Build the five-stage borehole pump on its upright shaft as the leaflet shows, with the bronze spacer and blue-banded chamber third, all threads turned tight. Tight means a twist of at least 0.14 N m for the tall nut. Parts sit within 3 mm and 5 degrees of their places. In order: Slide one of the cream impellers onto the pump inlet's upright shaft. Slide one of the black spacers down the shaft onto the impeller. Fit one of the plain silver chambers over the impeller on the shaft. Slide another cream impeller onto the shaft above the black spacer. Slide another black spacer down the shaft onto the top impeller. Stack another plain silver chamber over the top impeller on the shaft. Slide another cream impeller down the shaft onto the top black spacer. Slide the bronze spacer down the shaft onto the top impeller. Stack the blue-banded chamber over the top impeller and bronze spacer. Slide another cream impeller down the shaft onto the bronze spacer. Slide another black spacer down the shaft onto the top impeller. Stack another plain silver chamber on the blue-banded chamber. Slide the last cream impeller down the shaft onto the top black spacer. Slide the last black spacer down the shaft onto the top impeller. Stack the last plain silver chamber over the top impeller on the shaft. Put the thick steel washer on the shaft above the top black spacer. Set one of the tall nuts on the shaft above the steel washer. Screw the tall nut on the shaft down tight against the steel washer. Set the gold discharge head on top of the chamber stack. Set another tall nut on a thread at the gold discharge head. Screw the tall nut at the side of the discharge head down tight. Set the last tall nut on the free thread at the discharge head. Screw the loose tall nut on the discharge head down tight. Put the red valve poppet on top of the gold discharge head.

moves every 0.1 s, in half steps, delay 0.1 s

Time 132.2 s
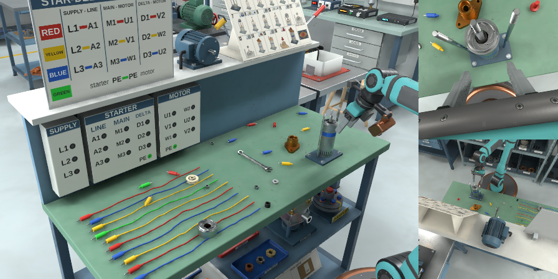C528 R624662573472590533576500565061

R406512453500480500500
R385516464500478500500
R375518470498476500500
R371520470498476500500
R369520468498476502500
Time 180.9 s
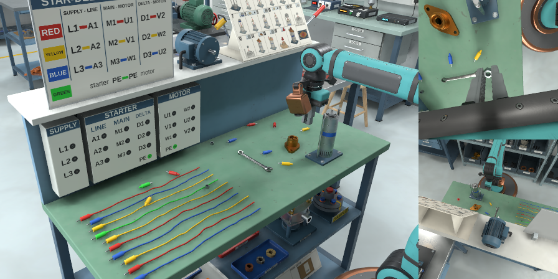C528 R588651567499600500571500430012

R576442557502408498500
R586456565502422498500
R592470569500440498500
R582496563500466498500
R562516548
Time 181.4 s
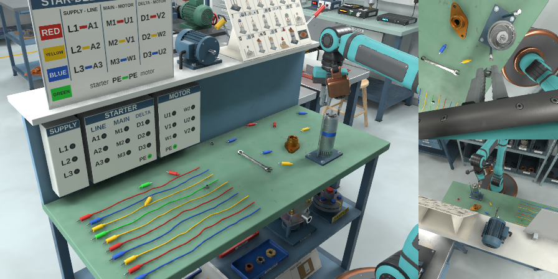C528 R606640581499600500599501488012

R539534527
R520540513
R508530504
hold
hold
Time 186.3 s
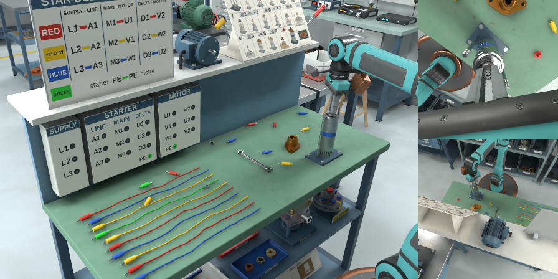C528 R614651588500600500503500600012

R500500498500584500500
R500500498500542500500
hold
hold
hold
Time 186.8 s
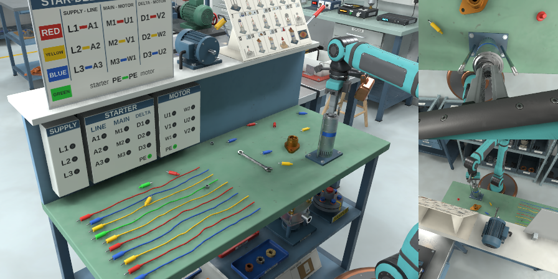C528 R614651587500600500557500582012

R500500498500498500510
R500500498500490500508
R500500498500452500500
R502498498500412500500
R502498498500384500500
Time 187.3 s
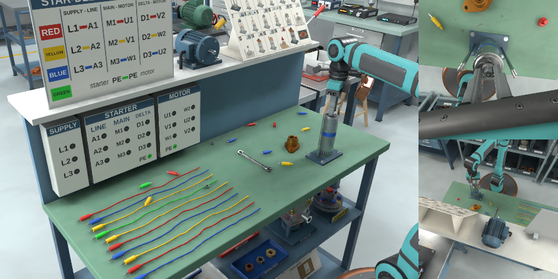C528 R614651587500600500543500590020

R502498498500374500500
R500498498500372500500
R500498498500372500500
R500498498500374500500
R502498498502374500500
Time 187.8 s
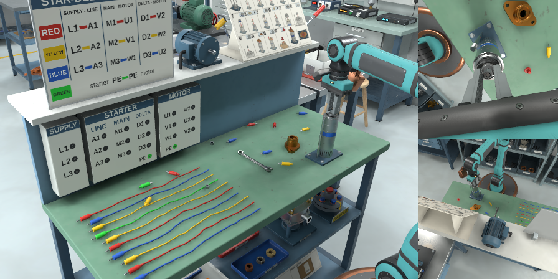C528 R614651588500600500448501585020

R502498498502374502500
R502498498500372502500
R500498498500372500500
R500498498500374500500
R502498498500374500500
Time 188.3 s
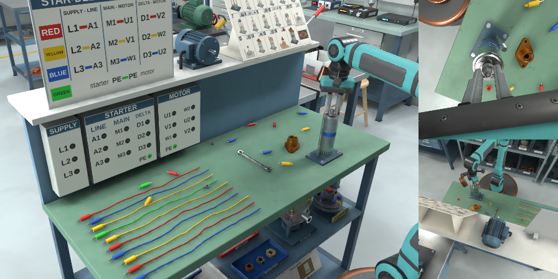C528 R614651588500600500400500492020

R502498498500374500500
R502498498500372500500
R500498498500372500500
R500498498500374500500
R500498498500374500500
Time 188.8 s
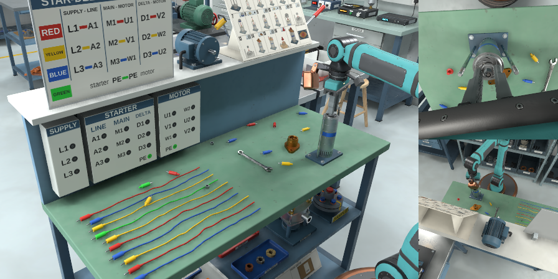C528 R614651587500600500445500417020

R502498498500374500500
R502498498500372500500
R502498498498372500500
R500498498498372500500
R500498500500374500500
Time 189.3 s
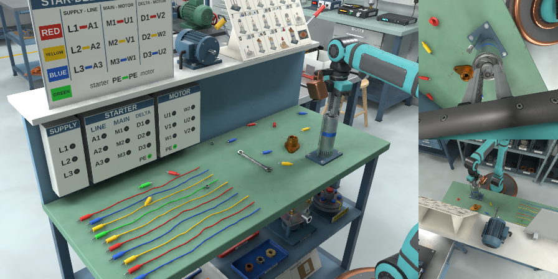C528 R614651587500600500541500409020

R500498498500374500500
R502498498500374500500
R502498498500380500500
R502496498500418500500
R500494498500460500488
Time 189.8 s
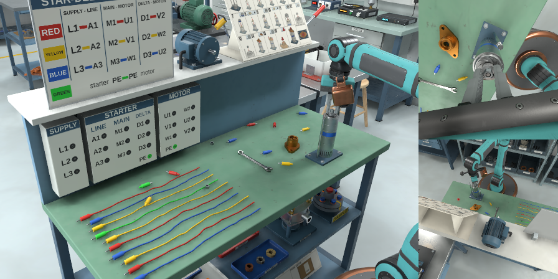C528 R614651587499600500598501482020

hold
R500498498500508498500
R500498498500548500500
R500498498500590500500
R500498498500618500500
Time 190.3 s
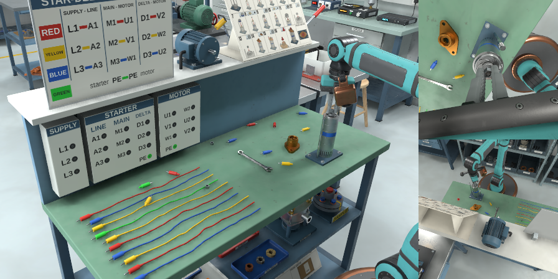C528 R614651587500600500594500467012

R502498498500626500500
R502498498500626500500
R502498498500626502500
R502498498500626500500
R502498498500628500500
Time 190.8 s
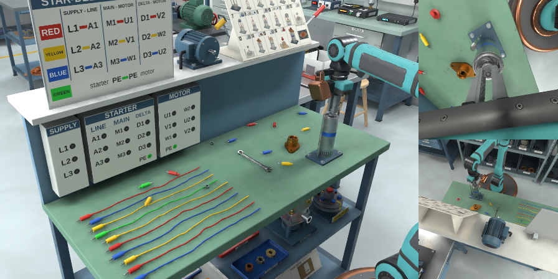C528 R614651587500600500523500403012

R502496498500628500500
R502496498502628500500
R502496498502626500500
R502496498502626500500
R502496498500626500500
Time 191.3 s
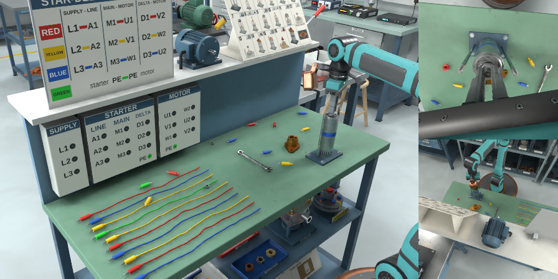C528 R614651588500600500438500422012

R502496498500628500500
R502496498500628500500
R500496498500626500500
R500496498500626500500
R500496498500626500500
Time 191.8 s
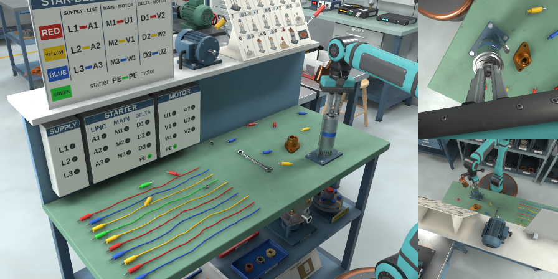C528 R614651588500600500401500511012

R500496498500628500500
R500496498500628500500
R500496498500628500500
R500496498500626500500
R500496498500626500500
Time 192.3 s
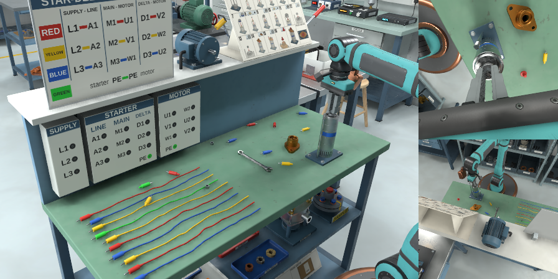C528 R614651588500600500456500590012

R500496498500626500500
R500496498500628500500
R500496498500620500500
R500496498500582500500
R500496498500540500500
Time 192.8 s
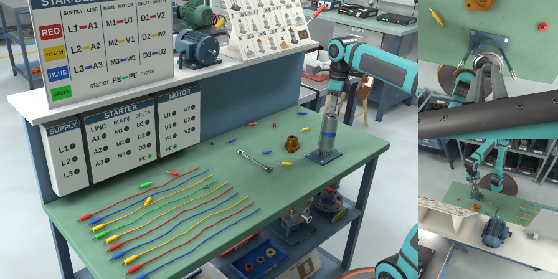C528 R614651587500600500549499587012

hold
hold
hold
R500496498500498502510
R500496498500490500508
R500496498500452500500
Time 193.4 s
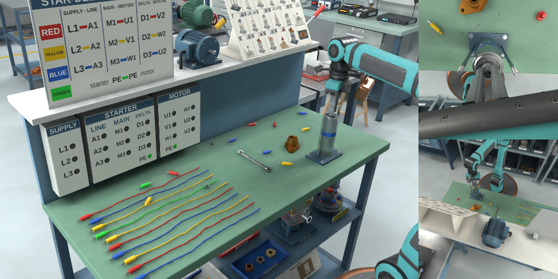C528 R614651587500600500557500582022

R500498498500412500500
R502498498500384500500
R502498498500374500500
R502498498500372500500
R500498498500372500500
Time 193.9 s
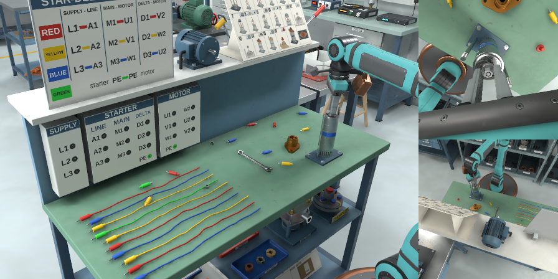C528 R614651587500600500496500600020

R500498498500374500500
R500498498502374500500
R502498498502374500500
R502498498502372500500
R502498498500372500500
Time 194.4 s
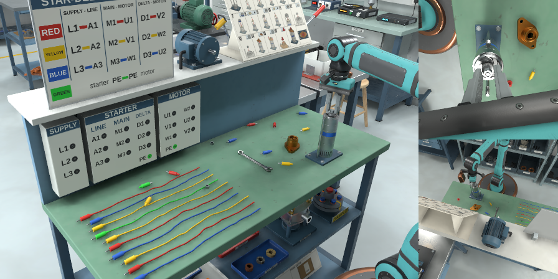C528 R614651588500600500414500550020

R500498498500374500500
R502498498500374500500
R502498498500374500500
R502498498500372500500
R500498498500372500500
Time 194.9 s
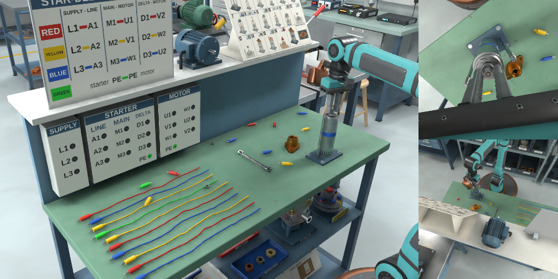C528 R614651587500600500411500454020

R500498498500372500500
R500498498500374500500
R502498498498374500500
R502498498498374500500
R502498500500372500500
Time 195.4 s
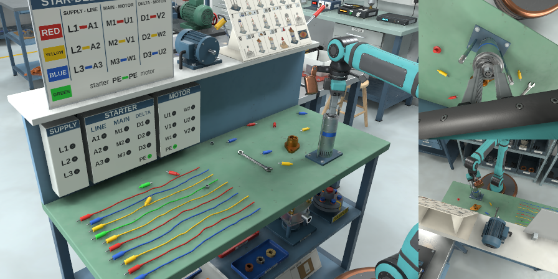C528 R614651587500600501491501400020

R500498500500372500500
R500498498500374500500
R500498498500374500500
R502498498500374500500
R502498498500380498500
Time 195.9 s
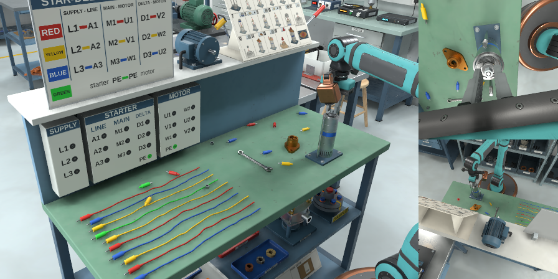C528 R614651588500600500579501439020

R502498498500418498500
R500498498500460500487
R500498498500490500500
R500498498500508500500
R500498498500548500500
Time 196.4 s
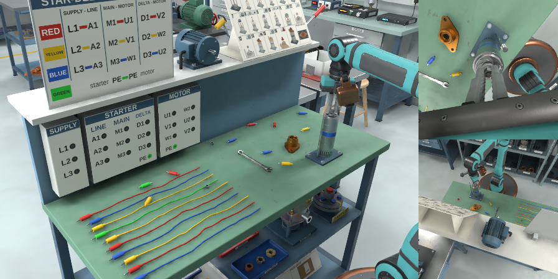C528 R614651588500600500600500491012

R500498498500590500500
R500498498500618500500
R500498498500626500500
R500498498500626502500
R500498498500626502500
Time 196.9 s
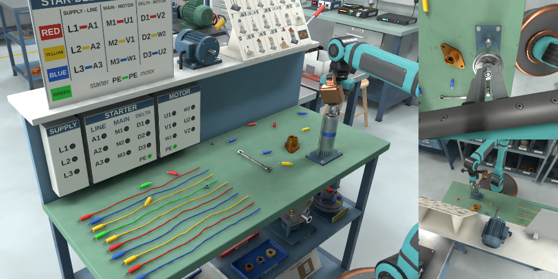C528 R614651588500600500574500433012

R500498498500626500500
R500498498500626500500
R500498498502628500500
R500496498502628500500
R500496498502628502500
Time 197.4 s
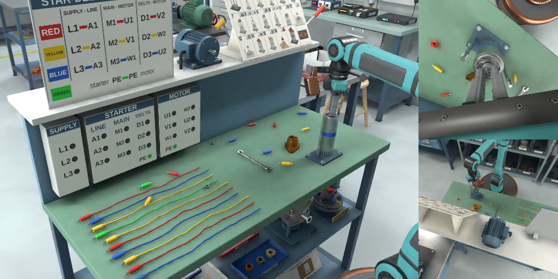C528 R614651587500600500473500404012

R500496498502626502500
R500496498502626500500
R500496498500626500500
R500496498500628500500
R500496498500628500500
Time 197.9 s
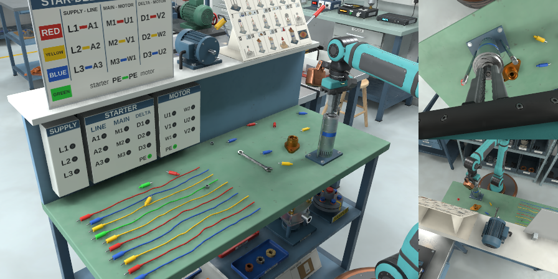C528 R614651587500600500408500461012

R500496498502626500500
R500496498502626500500
R500496498500626500500
R500496498500628500500
R500496498500628500500
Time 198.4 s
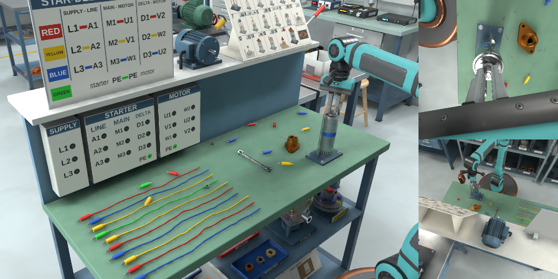C528 R614651588500600500418500557012

R500496498500628500500
R500496498500626500500
R500496498500626500500
R500496498500626500500
R500496498500620500500
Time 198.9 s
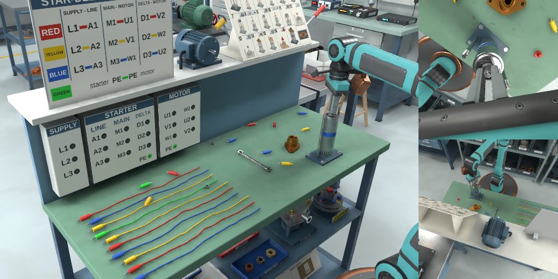C528 R614651588500600500504500600012

R500496498500582500500
R500496498500540500500
hold
hold
hold
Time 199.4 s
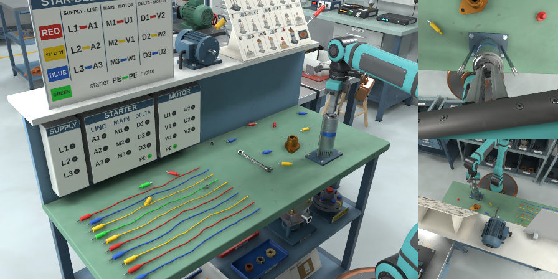C528 R614651588500600500557500582012

R500496498500498500510
R500496498500490500508
R500496498500454500500
R502498498500412500500
R502498498500384500500
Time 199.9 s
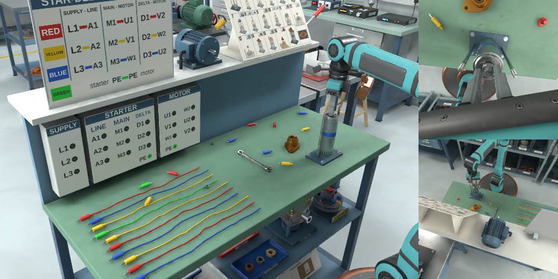C528 R614651588500600500543500590020

R502498498500374500500
R500498498500372500500
R500498498500372500500
R502498498500374500500
R502498498500374500500
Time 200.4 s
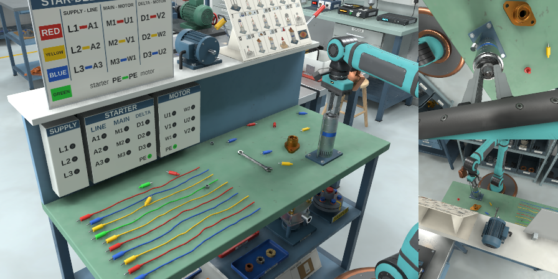C528 R614651588500600500448500586020

R502498498500374500500
R500498498500372502500
R500498498500372502500
R502498498502372502500
R502498498502374500500
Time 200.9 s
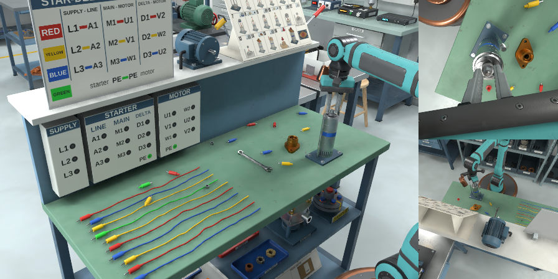C528 R614651588500600500400500502020

R502498498500374500500
R500498498500374500500
R500498498500372500500
R502498498500372500500
R502498498500374500500
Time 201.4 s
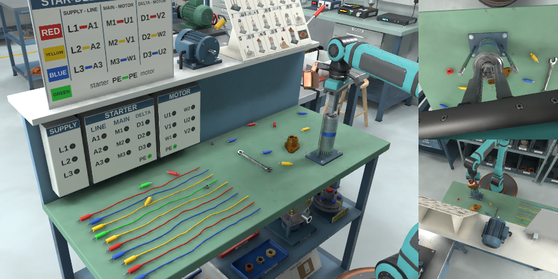C528 R614651587500600500445500417020

R502498498500374500500
R500498498500374500500
R500498498500372500500
R500498500500372500500
R502498498500374500500
